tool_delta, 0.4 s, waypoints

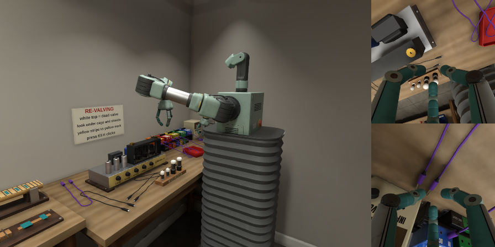R 153 409 1791, -21 97 12, -52 0 -86, 32, tips 0 -24 147, 21 12 147, -21 12 147. L -123 217 1215, 0 100 0, 52 0 86, 31, tips 0 24 147, 20 -12 146, -20 -12 146. Base. Camera 482, 0 17 98, 100 -1 0

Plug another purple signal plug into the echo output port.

R508505559499500498501t500500500i500500500m500500500 L500500500500500500501t500500500i500500500m500500500 B500500500
